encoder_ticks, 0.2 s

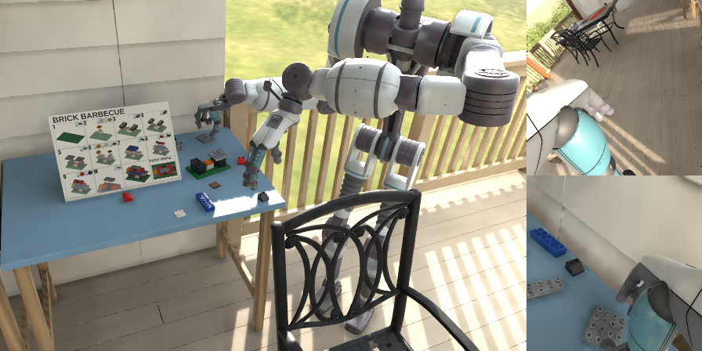R joints -22 12 51 120 1 -80 69, 170 -735 824, 15 -6 -99, -20 -98 3, 40, tips 22 17 145, 22 99 146, 9 54 92. L joints 107 18 -99 102 -123 80 -90, 682 -127 1126, 0 0 -100, -100 0 0, 119, tips 21 14 152, 30 -130 154, 6 -130 154. Torso joints 551. Base. Camera 1585 393 1803, -72 -42 -56, -54 84 7
1803,2188,2626,3410,2061,1137,2830,40,22,17,145,22,99,146,9,54,92,3263,2252,927,3214,643,2960,1021,119,21,14,152,30,-130,154,6,-130,154,551,0,0,2048

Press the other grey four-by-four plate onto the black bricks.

1805,2182,2616,3390,2049,1159,2834,40,22,17,145,22,100,147,9,54,92,3262,2252,927,3213,643,2960,1021,119,21,13,152,30,-130,154,6,-130,154,551,0,0,2048
